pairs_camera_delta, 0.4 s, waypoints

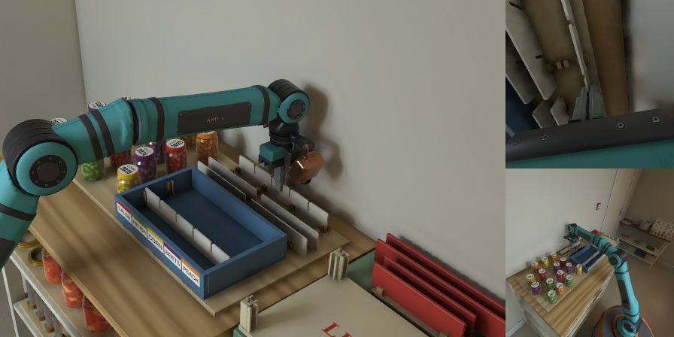R 68 40 1634, -3 85 52, 78 -31 55, 2. Camera 946, 3 -85 -53

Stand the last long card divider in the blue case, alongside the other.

position x=-1 y=-18 z=-12 rotation rx=+0.1 ry=+0.1 rz=-0.1 grip=-2
